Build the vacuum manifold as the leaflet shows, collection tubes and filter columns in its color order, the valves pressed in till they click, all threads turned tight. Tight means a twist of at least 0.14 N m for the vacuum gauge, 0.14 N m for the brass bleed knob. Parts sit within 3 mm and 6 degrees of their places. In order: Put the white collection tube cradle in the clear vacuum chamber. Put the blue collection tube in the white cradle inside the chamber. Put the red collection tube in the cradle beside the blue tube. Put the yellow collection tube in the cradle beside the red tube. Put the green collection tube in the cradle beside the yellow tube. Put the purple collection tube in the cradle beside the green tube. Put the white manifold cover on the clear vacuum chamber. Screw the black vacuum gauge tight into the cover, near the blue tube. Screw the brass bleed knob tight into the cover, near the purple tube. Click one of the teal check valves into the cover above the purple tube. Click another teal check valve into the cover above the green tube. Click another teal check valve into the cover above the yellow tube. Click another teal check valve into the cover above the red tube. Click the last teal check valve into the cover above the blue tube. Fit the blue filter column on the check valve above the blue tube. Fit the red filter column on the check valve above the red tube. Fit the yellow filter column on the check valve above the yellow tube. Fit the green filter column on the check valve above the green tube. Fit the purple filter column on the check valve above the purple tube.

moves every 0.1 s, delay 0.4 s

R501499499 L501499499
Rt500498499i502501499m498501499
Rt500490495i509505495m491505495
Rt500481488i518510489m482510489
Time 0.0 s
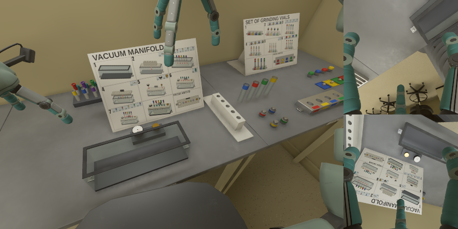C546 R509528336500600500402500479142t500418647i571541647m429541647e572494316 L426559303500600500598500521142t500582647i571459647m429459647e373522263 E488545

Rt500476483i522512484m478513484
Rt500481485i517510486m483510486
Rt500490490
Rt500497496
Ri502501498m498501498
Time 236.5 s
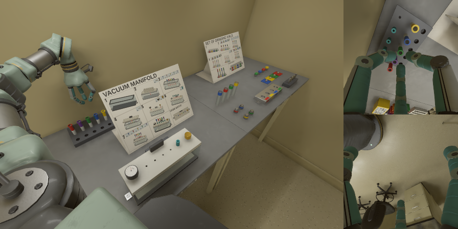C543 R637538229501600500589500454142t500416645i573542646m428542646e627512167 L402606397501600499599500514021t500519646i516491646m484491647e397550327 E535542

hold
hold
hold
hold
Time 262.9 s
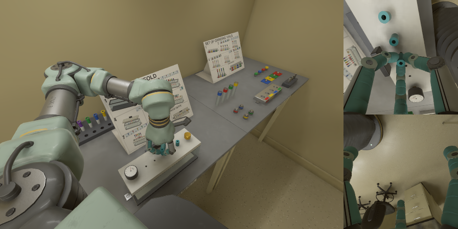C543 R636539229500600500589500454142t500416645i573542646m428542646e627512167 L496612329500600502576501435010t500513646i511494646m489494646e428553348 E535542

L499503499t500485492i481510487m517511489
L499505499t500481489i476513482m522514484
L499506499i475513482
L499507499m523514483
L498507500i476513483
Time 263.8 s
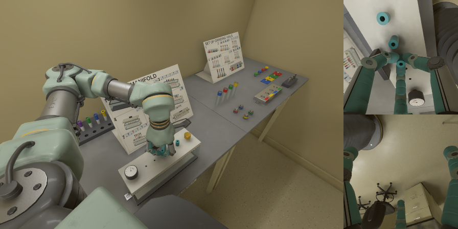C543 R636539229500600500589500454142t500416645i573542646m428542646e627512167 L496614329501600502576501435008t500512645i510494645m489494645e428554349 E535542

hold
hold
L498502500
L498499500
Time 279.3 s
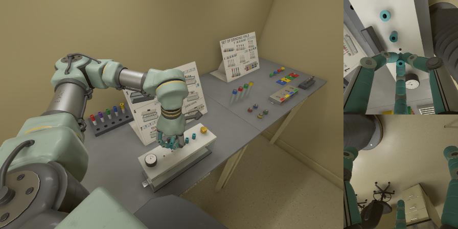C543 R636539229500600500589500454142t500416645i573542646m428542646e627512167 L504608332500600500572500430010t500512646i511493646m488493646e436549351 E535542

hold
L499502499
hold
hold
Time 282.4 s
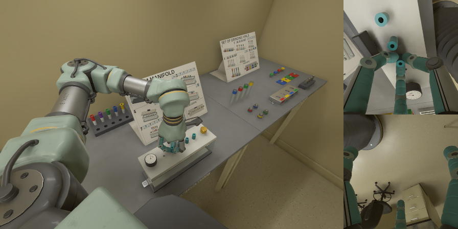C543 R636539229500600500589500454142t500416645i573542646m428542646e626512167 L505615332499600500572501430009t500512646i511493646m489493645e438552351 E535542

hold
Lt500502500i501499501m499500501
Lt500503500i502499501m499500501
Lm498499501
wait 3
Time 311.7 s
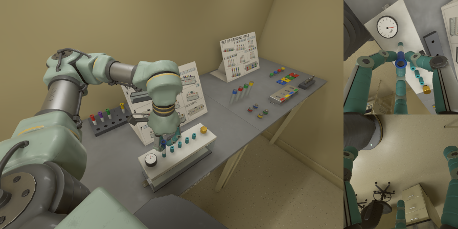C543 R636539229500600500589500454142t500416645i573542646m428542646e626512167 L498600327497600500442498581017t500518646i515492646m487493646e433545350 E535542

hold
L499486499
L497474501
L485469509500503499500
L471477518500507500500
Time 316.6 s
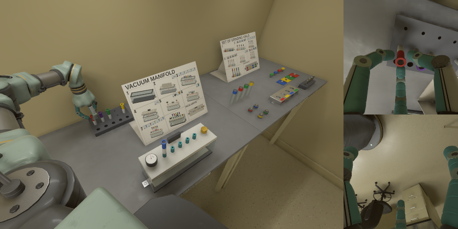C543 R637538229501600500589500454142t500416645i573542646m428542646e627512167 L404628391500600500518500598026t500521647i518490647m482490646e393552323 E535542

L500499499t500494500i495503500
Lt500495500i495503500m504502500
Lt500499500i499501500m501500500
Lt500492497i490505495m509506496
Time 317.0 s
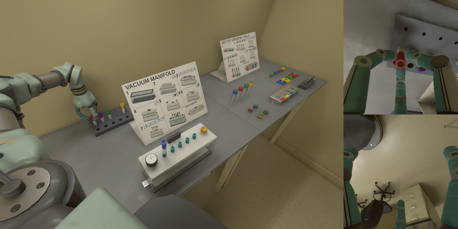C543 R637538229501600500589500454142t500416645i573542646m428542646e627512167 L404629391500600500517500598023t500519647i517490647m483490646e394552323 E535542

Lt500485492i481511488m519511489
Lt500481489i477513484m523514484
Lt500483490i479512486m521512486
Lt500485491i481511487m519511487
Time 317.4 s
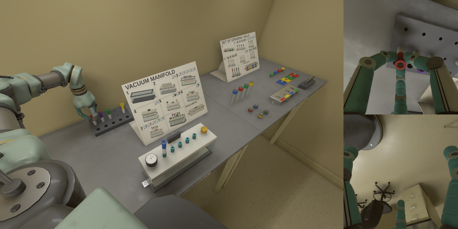C543 R637538229501600500589500454142t500416645i573542646m428542646e627512167 L404629391500600500518500598014t500514647i513493647m487492646e394552323 E535542

Lt500485492i482511488m519510488
Lt500486492
hold
hold
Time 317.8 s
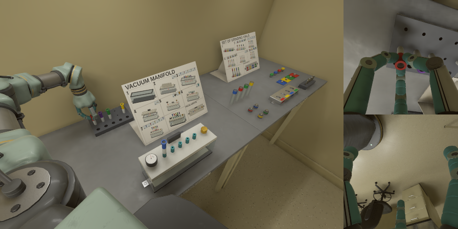C543 R637538229501600500589500454142t500416645i573542646m428542646e627512167 L404629391500600500518500598008t500512646i510494645m489494645e394552323 E535542

L501484498
L503470497
L511455492500501500500
L522452486500503500500
L537459478500505500500
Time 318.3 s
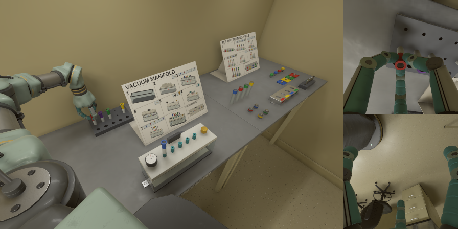C543 R637538229501600500589500454142t500416645i573542646m428542646e627512167 L404629391500600500518500598009t500512646i511494645m489493645e394552323 E535542

L548471472500506500500
L555481468499506500500
L556486467499506500500
L557488466499507500500
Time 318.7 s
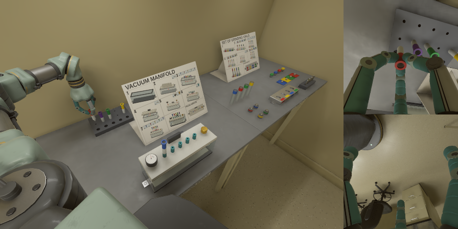C543 R637538229501600500589500454142t500416645i573542646m428542646e627512167 L407617389500600500519500598009t500512646i511494645m489493645e391551320 E535542

L557488466499507499500
L557488466499507499500
L556488466499506499500
L557489466500507499500
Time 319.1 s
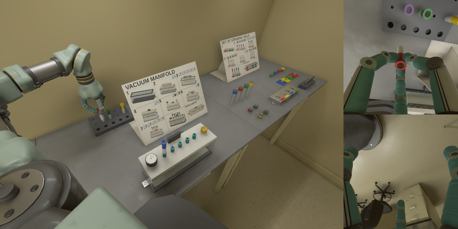C543 R637538229501600500589500454142t500416645i573542646m428542646e627512167 L425609379499600501526500597009t500512646i511494645m489493645e389550318 E535542

L556488466500507500500
Re500500500 L556488466500507500500e526496527
L556488467499507500500
L556488467499507499500
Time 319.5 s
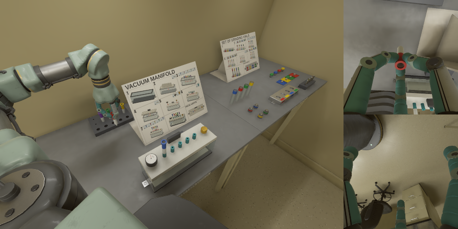C543 R637538229501600500589500454142t500416645i573542646m428542646e627512167 L448604366500600500535500594009t500512646i511494645m489493645e393550323 E535542

L557488467499507499500
L557488466500506499500
L556488466500506500500
L555489466499507500500
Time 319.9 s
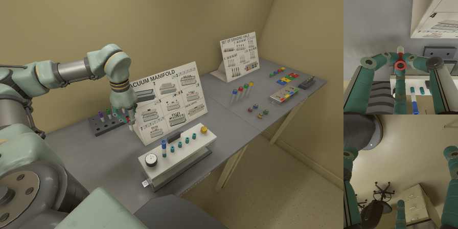C543 R637539229500600500589500454142t500416645i573542646m428542646e627511167 L465601356499600501542500591009t500512646i511494645m489493645e400549330 E535542

L554489468499507499500
L546490472500506499500
L536492478500504499500
L520495487t500486493i482510489m518512488
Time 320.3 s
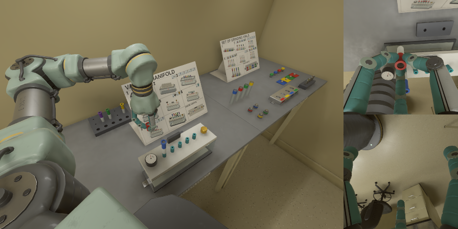C543 R636539229501600500589500454142t500416645i573542646m428542646e626511167 L486597344500600500549500587009t500512646i511494645m489493645e416547342 E535542

L508497494
hold
hold
Lt500486493i483509490m517510489
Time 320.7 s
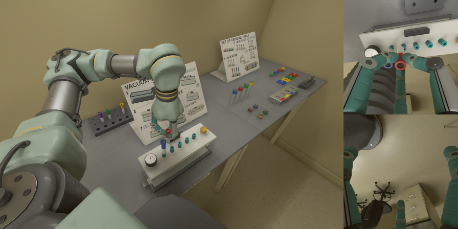C543 R636539229500600500589500454142t500416645i573542646m428542646e626511167 L502594334500600500556500583009t500512646i511494645m489493645e435545351 E535542

Lt500487493i484508490m517509490
Lm516509490
Lt500488494i485508491
Lm515509491
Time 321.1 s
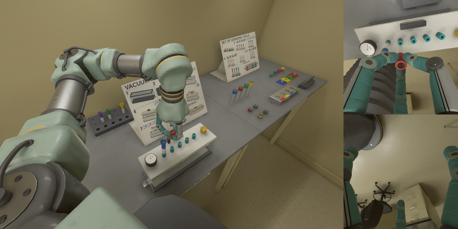C543 R636539229500600500589500454142t500416645i573542646m428542646e626511167 L505594332500600500556500583009t500512646i511494646m489494645e438545352 E535542

Lt500489494i486508491
Li486508492
hold
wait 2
L498499500
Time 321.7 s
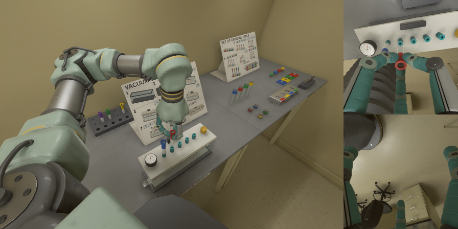C543 R636539229500600500589500454142t500416645i573542646m428542646e626511167 L505594332500600500556500583009t500512646i511494646m489494646e438545352 E535542

Lm514508491
hold
hold
L499504499
L499508499501500500500
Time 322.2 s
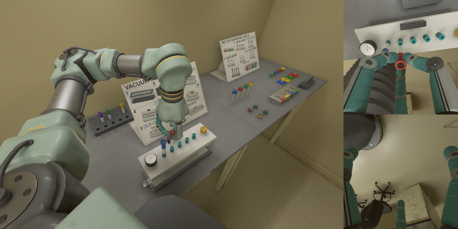C543 R636539229500600500589500454142t500416645i573542646m428542646e626511167 L505594333500600500556500583009t500512646i511494646m489494646e438545351 E535542

L498510499
L498509500
L498508500
L499508500
L499507499
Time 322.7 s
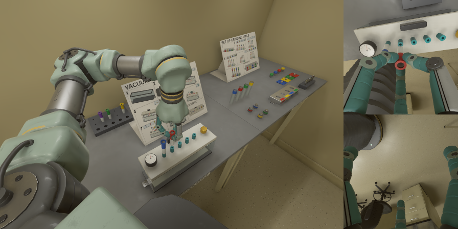C543 R636539229500600500589500454142t500416645i573542646m428542646e626511167 L505595333500600500556500583009t500512646i511494646m489494645e438546351 E535542

L499506499
L499504499
hold
hold
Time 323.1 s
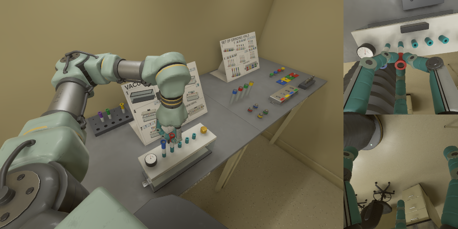C543 R636539229500600500589500454142t500416645i573542646m428542646e626511167 L505598333500600501556499583009t500512646i511494646m489494645e437548351 E535542

hold
Lt500491496i489506494m511506494
Lt500497499i496502498m504502498
Lt500501500i501500500m499500500
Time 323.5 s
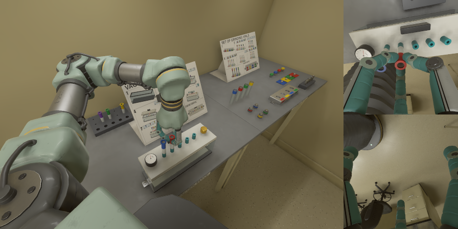C543 R636539229500600500589500454142t500416645i573542646m428542646e626511167 L505600333500600501556499583009t500512646i511494646m489493646e437549351 E535542

Lt500502500i502499500m498499500
Lt500503500i503498500m497499500
Lt500504500i503498500m497498500
Lt500506500i505497500m495497500
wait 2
Lt500502500m499499501
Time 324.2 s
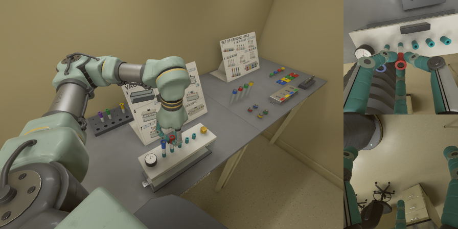C543 R636539229500600500589500454142t500416645i573542646m428542646e626511167 L505600333500600501556499583015t500515646i513492646m486492646e437549351 E535542

hold
hold
L499484499
L496471500
L480467502
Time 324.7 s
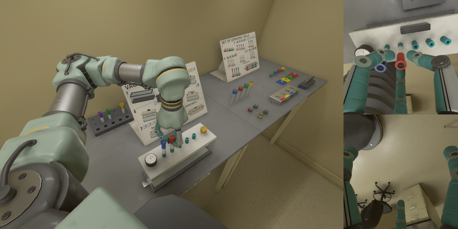C543 R636539229500600500589500454142t500416645i573542646m428542646e626511167 L505600333500600501556499583026t500521646i518490646m482489646e437549351 E535542

L461476505
L444490507
L435502508
L431510508
L431512509
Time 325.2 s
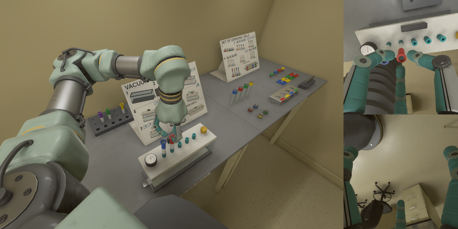C543 R636539229500600500589500454142t500416645i573542646m428542646e626511167 L503593333500600501556499583026t500522646i518490646m482489647e436545351 E535542

L433512510
L434512512
L437513518
L439514524
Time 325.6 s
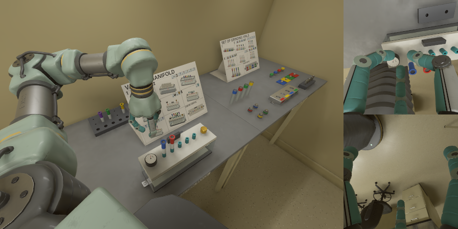C543 R636538229500600500589500454142t500416645i573542646m428542646e626512167 L482592336501600501556499583026t500522646i518490646m482489647e413545340 E535542

L444515534
L450515542500501501500e486503481
L460515551e498502498
L469515557e508502512
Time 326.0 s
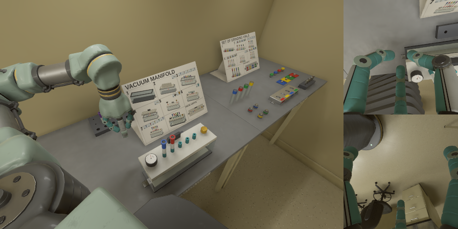C543 R637538229500600500589500454142t500416645i573542646m428542646e627511167 L459597341501600500556499583026t500522646i518490646m482489647e392549321 E535542

L480514561500500501500
L488513564
L495512566
L500511567
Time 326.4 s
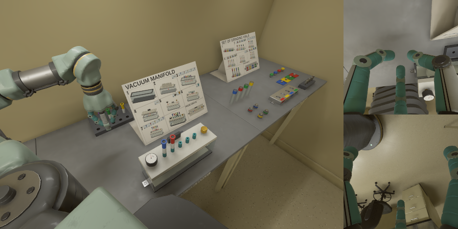C543 R637538229500600500589500454142t500416645i573542646m428542646e627511167 L441602355501600500556500583026t500522646i518490646m482489647e385549313 E535542

L503511567e541501543
L504511566e547500544
L504511561e550500541
L504511557e555503539
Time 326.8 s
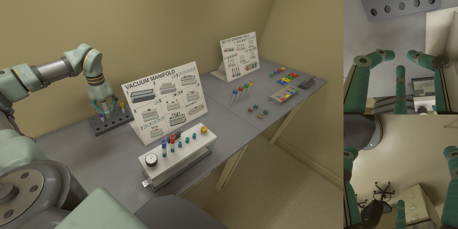C543 R637538229501600500589500454142t500416645i573542646m428542646e627511167 L435608378500600499556501583026t500522646i518490646m482489647e392550322 E535542

L504515545e551507532
L504521530e541510524
L503521515
L502513506
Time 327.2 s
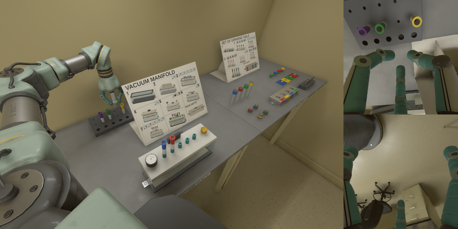C543 R636539229501600500589500454142t500416645i573542646m428542646e627512166 L435613401500600498556501583026t500522646i518490646m482489647e408551337 E535542

hold
hold
hold
hold
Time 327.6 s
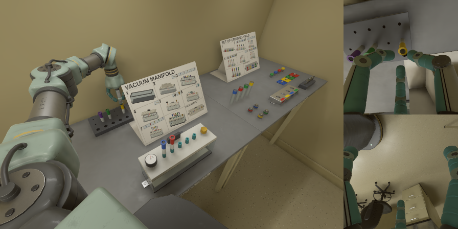C543 R636539229500600500589500454142t500416645i573542646m428542646e626512166 L435621414500600499556501583026t500522646i518490646m482489647e422554345 E535542

hold
hold
hold
hold
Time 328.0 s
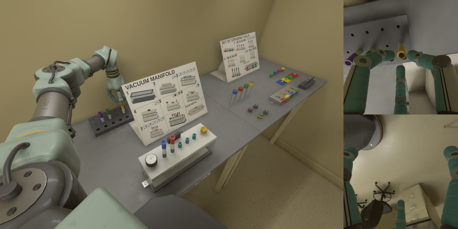C543 R636539229501600500589500454142t500416645i573542646m428542646e627512166 L436622414500600500556500583026t500522646i518490646m482489647e423554346 E535542

hold
L500498498
L501498498
hold
L501498498
L500498498
hold
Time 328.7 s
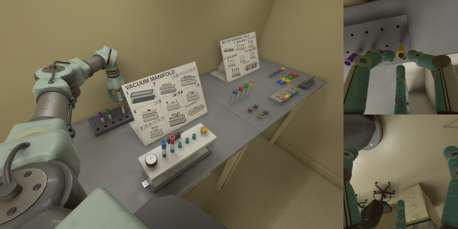C543 R636539229501600500589500454142t500416645i573542646m428542646e626512166 L436622414500600500556500583026t500522646i518490646m482489647e423554345 E535542

hold
L500502498
L500507498
L500514499
L500517499
L500516499
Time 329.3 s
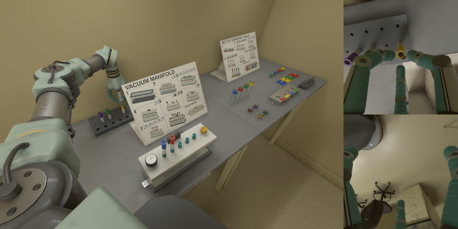C543 R636539229501600500589500454142t500416645i573542646m428542646e626512166 L436621414500600500556500583026t500522646i518490646m482489647e422554345 E535542

L500512498501500500500
L500506498
hold
hold
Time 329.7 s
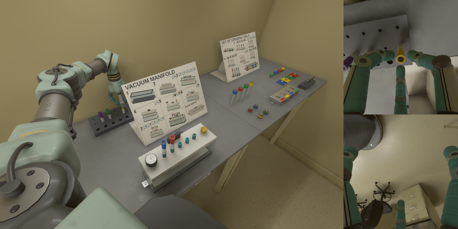C543 R636539229501600500589500454142t500416645i573542646m428542646e626512166 L436627414500600500557501582026t500522646i518490646m482489647e423557346 E535542

Lt500496500i497501500m504502500
Lt500495500i496502500m504503500
Lm505503500
Lt500495500i496502500m505503500
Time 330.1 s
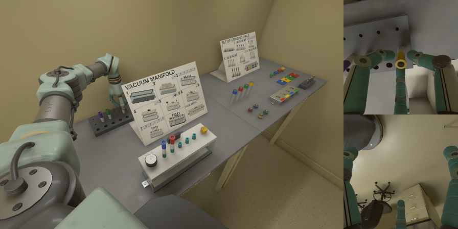C543 R636539229501600500589500454142t500416645i573542646m428542646e626512166 L436629414500600500556500583026t500522646i518490646m482489647e423558345 E535542

Lt500496500i496502500
Lt500497499i496502499m505503498
Lt500489494i486508492m515508491
Lt500482490i478513485m523513484
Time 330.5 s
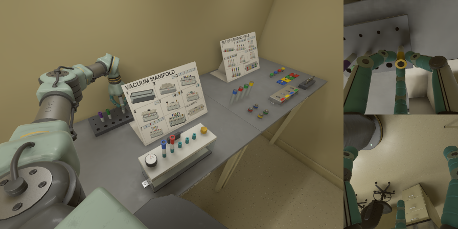C543 R636539229501600500589500454142t500416645i573542646m428542646e626512166 L436629414500600500556500583017t500517646i515491646m486492647e423558345 E535542

hold
Lt500483490i478513484m522513484
hold
Li479513485
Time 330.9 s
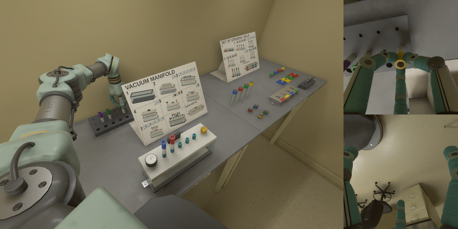C543 R636539229501600500589500454142t500416645i573542646m428542646e626512166 L436629414500600500556500583010t500513646i511493646m490494646e423558345 E535542

hold
Lt500483490i478513484m523513483
L500496499
L500485499
L500470499
L500452499
L499440498
L500433498
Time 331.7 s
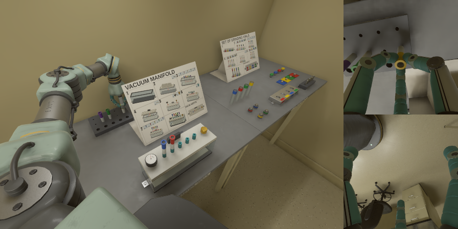C543 R636539229501600500589500454142t500416645i573542645m428542646e626512166 L436629414500600500556500583008t500512645i511493645m490494646e423558345 E535542

L500431497
L501432496
L502433493
L506438483
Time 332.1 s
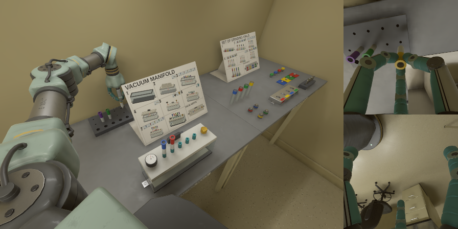C543 R636539229501600500589500454142t500416645i573542646m428542646e626512166 L436616414500600501556500583008t500512645i511493645m490494646e421551345 E535542

L509444470
L513460455
L517475444
L519491437
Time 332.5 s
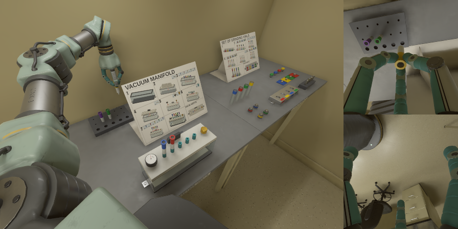C543 R636539229501600500589500454142t500416645i573542646m428542646e626512166 L436592413500600501556499583008t500512645i511493645m490494646e421541344 E535542

L521501436t500482490i478514483
L523506436
L526508437
L530508440
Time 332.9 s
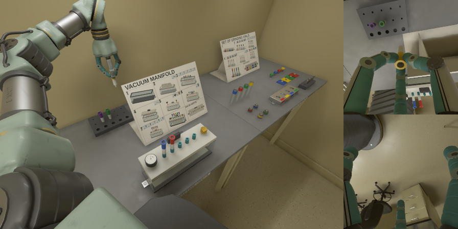C543 R636539229500600500589500454142t500416645i573542646m428542646e626512166 L440576400500600501557499583008t500512645i511493645m490494646e412536338 E535542

L535508442
L541508447
L547509451
L552509457
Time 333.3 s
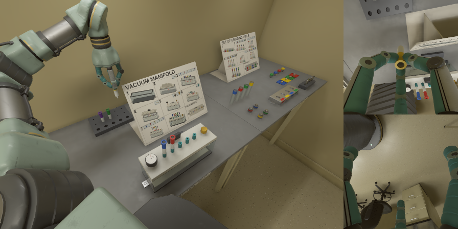C543 R636539229501600500589500454142t500416645i573542646m428542646e627512167 L449577379499600501557499582008t500512645i511494645m490494646e401541331 E535542

L556509462e531490524
L559508468
L562508472
L563508475
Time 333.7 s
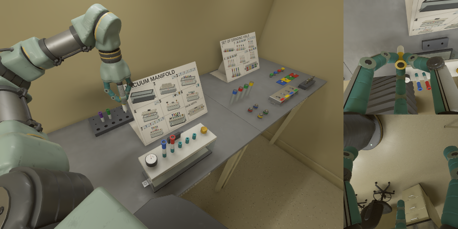C543 R637539229501600500589500454142t500416645i573542646m428542646e627512167 L462580360499600501556499583008t500512645i511494645m490494646e401542331 E535542

L563509476
L562511478
L558515480
L545520484
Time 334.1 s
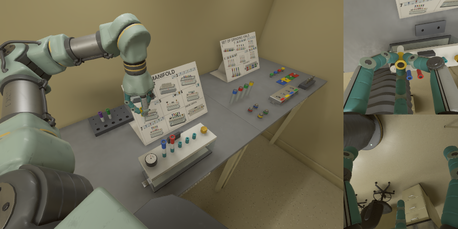C543 R636538229500600500589500454142t500416645i573542646m428542646e626511167 L482583348499600501556500583008t500512645i511494645m490494646e414538340 E535542

L530522489
L514516494
hold
hold
